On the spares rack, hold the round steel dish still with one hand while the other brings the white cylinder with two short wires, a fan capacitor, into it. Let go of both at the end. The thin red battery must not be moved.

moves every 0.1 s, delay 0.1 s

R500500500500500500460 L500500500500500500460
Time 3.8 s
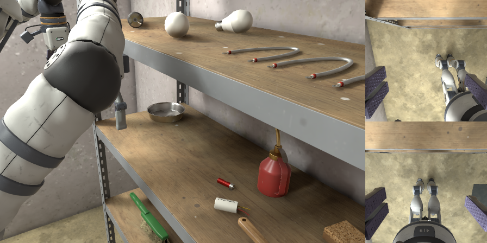C524 R463570406500600500553500415120e473528341 L419564459500600500553500415121e360537472

R503503498500502498460 L502505505501498498460
R507507496501504496460 L506512513503495495460e497514509
R512511494502507493500 L511520522505492492500e495521513
R518514492502510490500 L515525529506490489500e493526514
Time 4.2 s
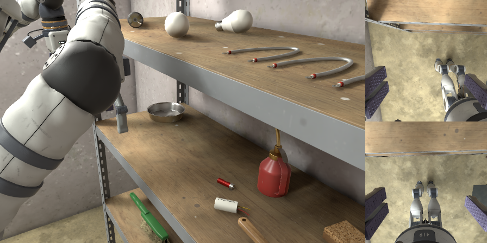C524 R465572404505600501549499413120e474528339 L421568463505600503557500418114e360540474

R522516491503510489460 L517525533507489487460e489526512
R524518492503510489464 L518525535508488487461
R525517493503511489500 L519522535508488487500
R526518493502511489500 L521522537508488486500
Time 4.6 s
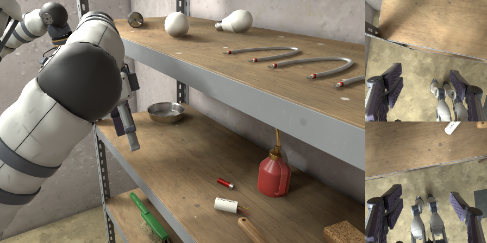C524 R475579401521598503534496406080e475527333 L428579477521597515570496429081e356550478

R528519493502511489500 L522520538508487486500e496521507
R529519495503511489500 L522519538508487487500e498521507
R530519496503510489500 L523517538509488487500
R531519496502510489500e504504502 L524515539509488486500
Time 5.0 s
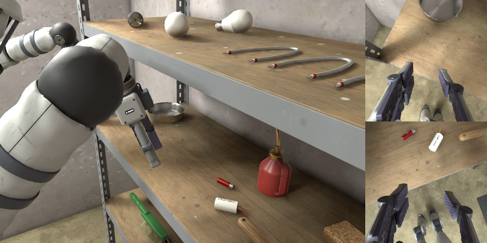C524 R488588398537593502517496402062e476528331 L438588494534589531581489443044e355558481

R532520496502511489500e505506505 L525515540508488486500
R533520498503511488500e504506507 L525513540508488487500
R534520499503511488500e504507510 L525512540509488486500
R533519500503510489500e504508512 L526510539509488486500
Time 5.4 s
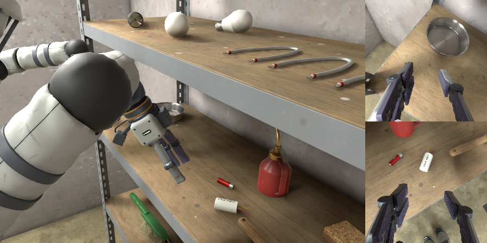C524 R504598397554584497497498400062e478531334 L450595513543575550588477458044e358562483

R532517501502509490500e504509513 L526508538507491489500
R530516501502507492500e505510511 L524508535504495494500
R525513502501504495500e506510507 L520506529
R519510502 L515503522
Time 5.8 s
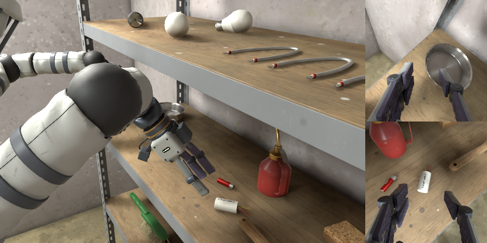C524 R517605398563578493487502401062e480535339 L460599529545568558589471465044e368563484

R512506501500500499500 L509502514
L504500506501500499500
L501499501
hold
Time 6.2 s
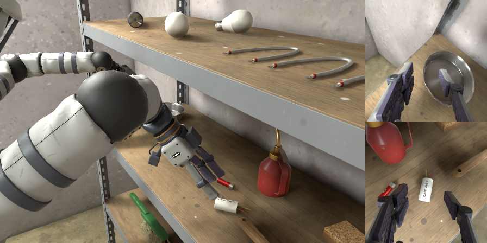C524 R520606398563577493486502401062e481537339 L463599532545567558589471464044e371563484

hold
L502504500499498500500
L505509500498496501500
L508518503498495501500
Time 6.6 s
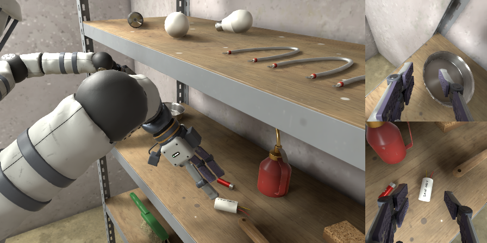C524 R520606398563577493487502401062e481537339 L463601532544568559590471467044e371563483

L511528508498496501500
L510530509499497500500
L508524506
R500500500 L505516503500500500500
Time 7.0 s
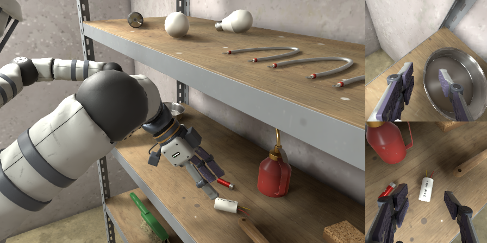C524 R520606398563577493487502401062e481537339 L468613536540569560592471472044e380566483

L502510502
L501506501
hold
L500500500
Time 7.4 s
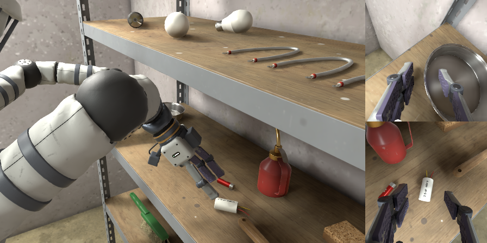C524 R520606398563577493487502401062e481537339 L469616536540570559592471472044e381567483

L500500500500500500460
L500500500500500500460
L500500500500500500460
L500500500500500500460
L500500500500500500476
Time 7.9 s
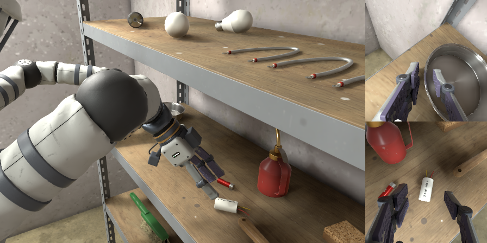C524 R520606398563577493487502401062e481537340 L469616536540570559592471472004e381567483

hold
hold
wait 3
L499500493501502500500
L499500486501504500500
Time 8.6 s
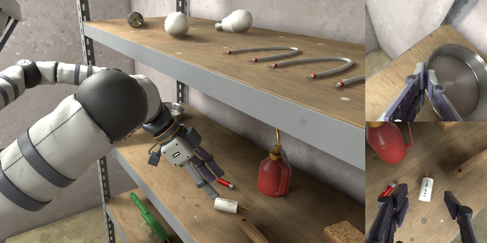C524 R520606398563577493487502401062e481537340 L469616536540570559592470473004e381567483

L498499478500507501500
L498499471500509501500
L497499464500510501500
L497499460500511500500
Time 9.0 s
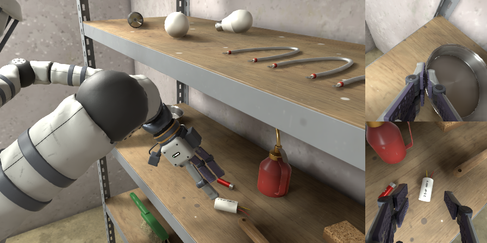C524 R520606398563577493487502401062e481537339 L468616525546569556588471463004e374566484

L498500458499512500500
R501501500 L498500458499512500500
R507510500501501499500 L498500458499511500500
R513519499 L499501459500511500500
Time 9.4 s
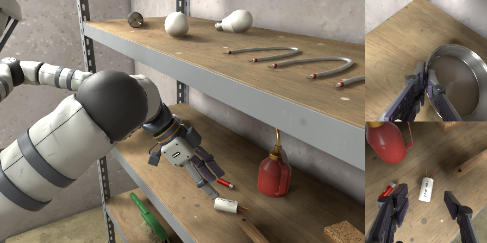C524 R520606398563577493487502401062e481537340 L467615509554569548581471450004e369566484

R515522498501500499500 L500501463500510500500
R514520498 L500501469499509501500e495504501
R511515499 L500501478500507501500e497504501
R507510499 L500501487500504500500e499500500
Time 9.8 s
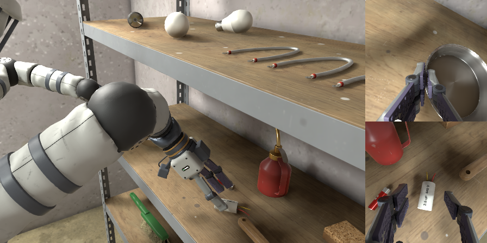C524 R526615398564576493486503401062e484541341 L466616493560569539574471439004e366566484

R503504500 L500501493e499499500
hold
hold
R500499500500500500460
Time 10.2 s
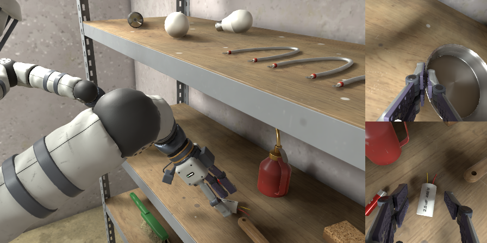C524 R528618398564576493486503401062e485543341 L466616490562569537572470437004e366566484

R500500500500500500460 L500500500501501501500
R500500500500500500460
R500500500500500500460
R500499500500500500474
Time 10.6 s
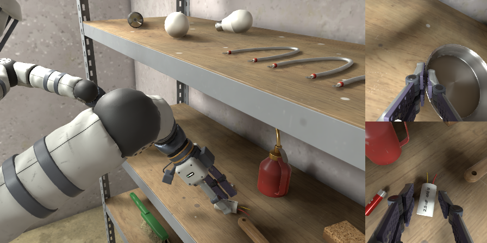C524 R528618398564576493486503401030e485543341 L466616490562570537571470437004e366566484

hold
R500500500
hold
hold
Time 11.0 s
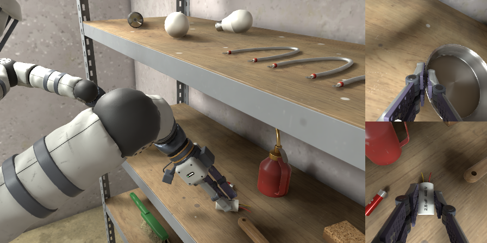C524 R528618398564576493486503401026e485543341 L466616490562570537571470437004e366566484

hold
R500498500
R500491500
R500482501
R499475504e497493496
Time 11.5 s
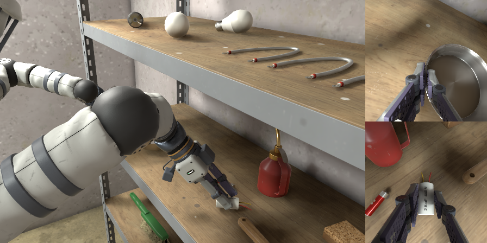C524 R528615398564576493486503401026e485542341 L466616490562570537571470437004e366566484

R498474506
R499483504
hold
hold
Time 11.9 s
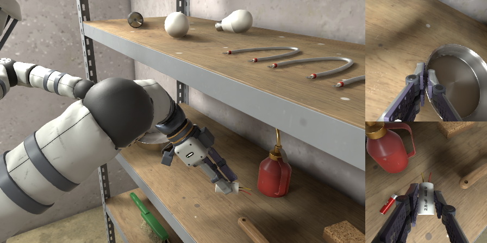C524 R528607399564577493486503401026e483539340 L466616490562570537571470437004e366566484

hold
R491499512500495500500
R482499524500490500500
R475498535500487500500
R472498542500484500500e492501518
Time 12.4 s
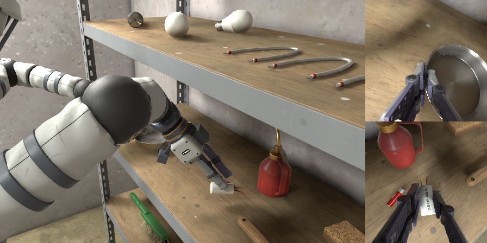C524 R524606404565576498493503400017e482539343 L466616490562570537571471437004e366566484

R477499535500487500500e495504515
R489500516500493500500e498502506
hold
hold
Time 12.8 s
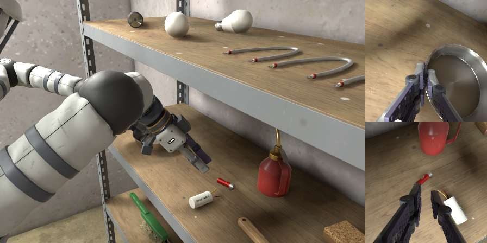C524 R515606418564576509511503401016e479539349 L466616490562570537571470437004e366567484

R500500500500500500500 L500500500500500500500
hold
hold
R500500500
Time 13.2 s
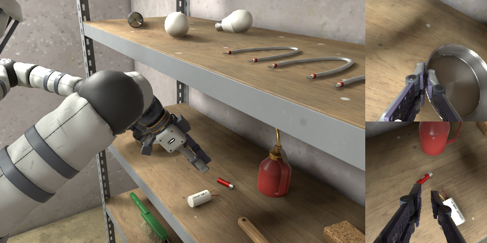C524 R515606418564576509511503401016e479539349 L466616490562570537572470437004e366567484

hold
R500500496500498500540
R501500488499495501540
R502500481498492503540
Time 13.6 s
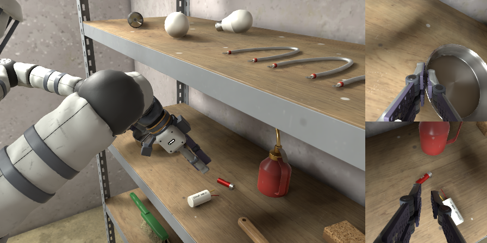C524 R515606415563577511515502401018e480538346 L466616490562570537571470437004e366567484

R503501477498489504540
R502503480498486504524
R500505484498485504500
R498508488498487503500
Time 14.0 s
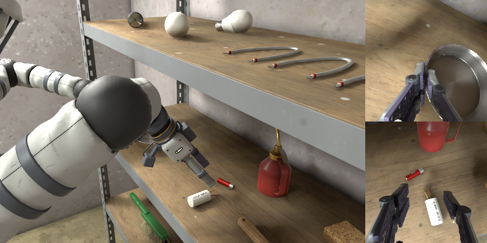C524 R515607407556580521534501406060e484537332 L466616490562570537571470437004e366567484

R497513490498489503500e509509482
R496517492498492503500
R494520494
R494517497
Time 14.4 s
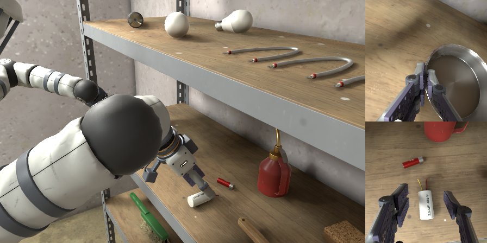C524 R514614403551583525545500411060e487540326 L466616490561570537572470437004e366567484

R496513498
R498508499500500500500
hold
hold
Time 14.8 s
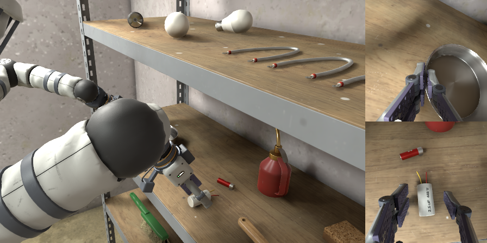C524 R513618403551582525545500411060e488541327 L466616490562570537572470437003e366567484

R499500500500500500460
R500500500500500500460
R500500500500500500460
R500500500500500500460
R500500500500500500478
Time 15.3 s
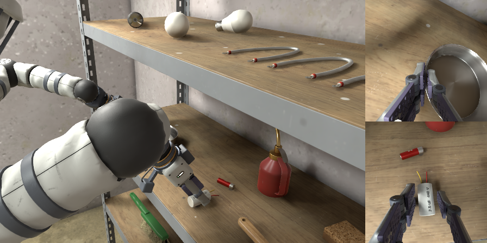C524 R512618403551582525545500411027e487541327 L466616490562570537572470437003e366567484

hold
R500498500
R500491500
R499482501
R498475504
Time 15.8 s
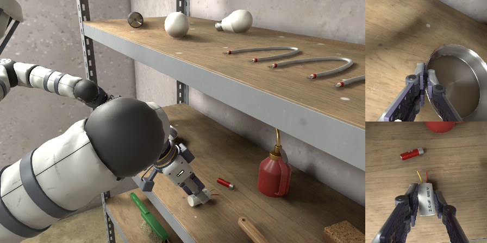C524 R513616403551582525545500411027e487541327 L466616490562570537572470437003e366567484

R498474506e495492499
R499483504
hold
hold
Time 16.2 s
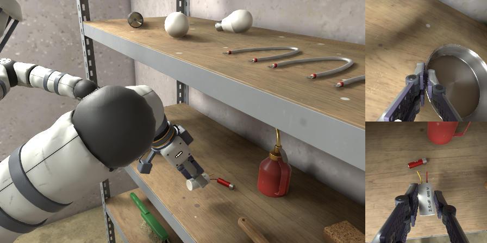C524 R512606404551583525545500411027e485537326 L466616490562570537572470437003e366566484

hold
R493499511500498500500
R485498523500497500500
R479497532500495499500
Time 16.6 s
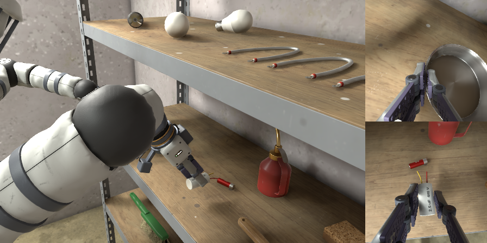C524 R511606406550582526546500411027e485537328 L466616490561570537572470437003e366566484

R475497539501493499500e492501532
R475497542501493499500e492504533
R475496544502493500500
R476495544502492499500
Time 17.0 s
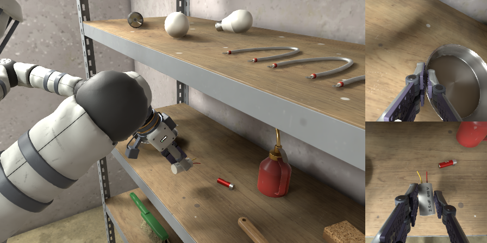C524 R500605422549582529553499415027e481537342 L466616490561570537572470437003e366567484

R477497544502491499500
R479497545502491499500e488510530
R481496546502490499500e488514531
R482496546502489499500e487516531
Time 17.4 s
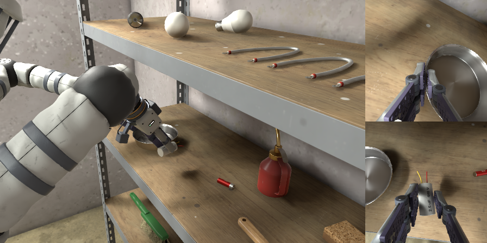C524 R490604442545581536563500422027e475540356 L466616490561570537572470437003e366566484

R483497547502488498500e486518529
R485497546502487498500
R487500543502487498500
R491510533502491499500
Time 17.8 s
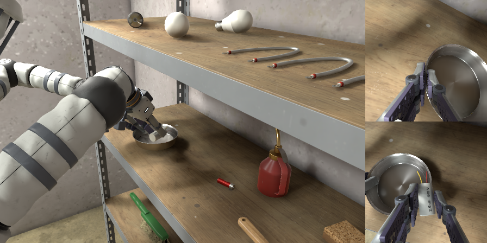C524 R482603462539581544575499434027e468548370 L466616490561570537572470437003e366567484

R495519521
R499522510
R500519504
R501514501
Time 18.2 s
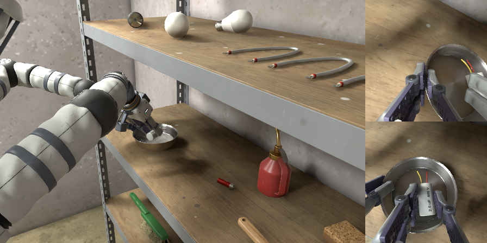C524 R479611472536580548580499440027e463557378 L466616490562570537572470437003e366567484

R500509500
hold
hold
hold
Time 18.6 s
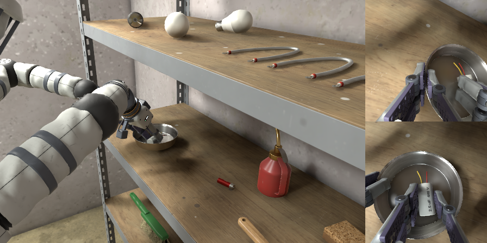C524 R479614472536580548580500440027e463558378 L466616490562570537572470437003e366567484

R500500500500500500517
hold
hold
hold
hold
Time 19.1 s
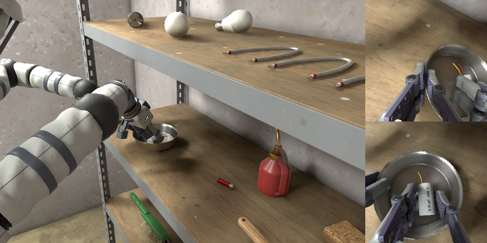C524 R479614473536580548580500440044e463558378 L466616490562570537572470437003e366567484

hold
R500494499
R499485497
R496475492e504486491
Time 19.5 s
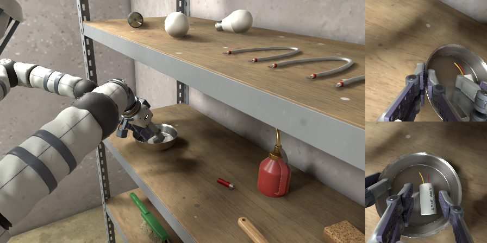C524 R479611472536579549580500440044e463556377 L466616490562570537572470437003e366567484

R492468484
R486470473
R481480461
R478489454e511468465
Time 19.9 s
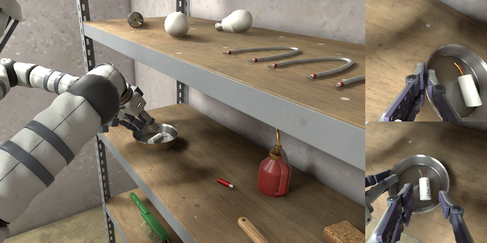C524 R473599460537579549580500440044e467543367 L466616490562570537571470437003e366566484

R476496451e509474467
R478500455e506479471
R482501463e503484477
R488501476e501491487
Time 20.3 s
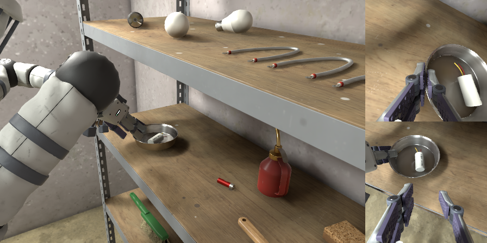C524 R464598441537579550581500441044e470532354 L466616490562570537572470437003e366567484

R495502490
hold
hold
hold
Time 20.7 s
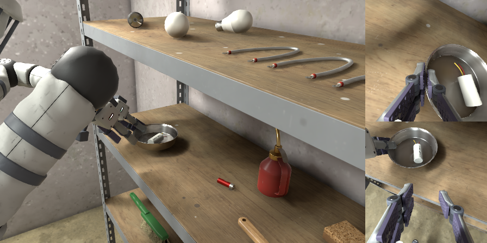C524 R463598439537579549580500440044e470532353 L466616490562570537572470437003e366567484

R500500499 L500500505500499500500
L500500511500497500500
L500499518501495500500
L501499524501494500500
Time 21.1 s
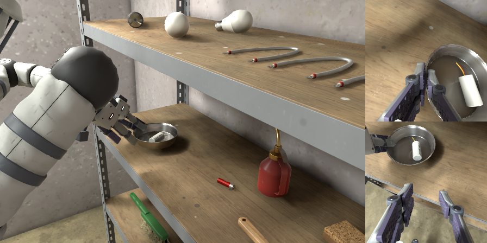C524 R463598439536580548580500440044e470532353 L466616493560570538573470439003e366567484

L501498531500492499500
L502498535500490499500
L502498537501489500500
L502499537501489500500
